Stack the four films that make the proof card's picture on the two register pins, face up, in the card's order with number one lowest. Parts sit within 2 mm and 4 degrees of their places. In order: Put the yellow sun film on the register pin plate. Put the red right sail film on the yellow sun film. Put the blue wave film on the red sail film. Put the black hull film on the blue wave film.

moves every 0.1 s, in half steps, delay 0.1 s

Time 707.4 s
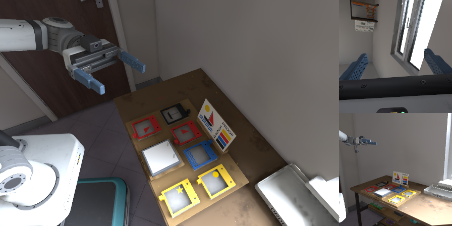C554 R477569323580507440557524579110e375534290

B452500498
B455500498
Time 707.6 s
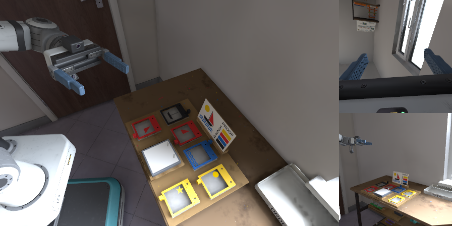C554 R466569323580507440557524579110e365534290

B461500498
B469500498
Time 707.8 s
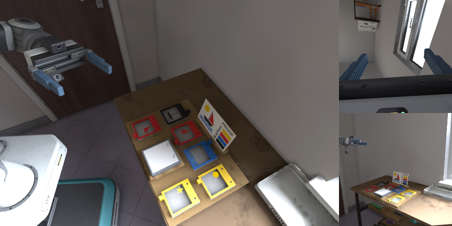C554 R457569322580507440557524579110e356534289

B480500497
hold
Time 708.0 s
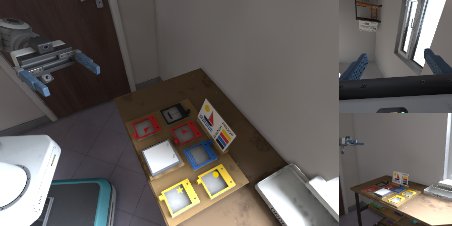C554 R451569322580507440557524579110e349534289

hold
hold
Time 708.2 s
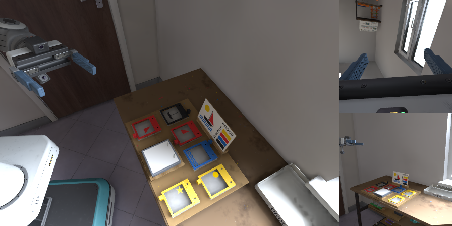C554 R450569322580507440557524579110e347534289

hold
hold
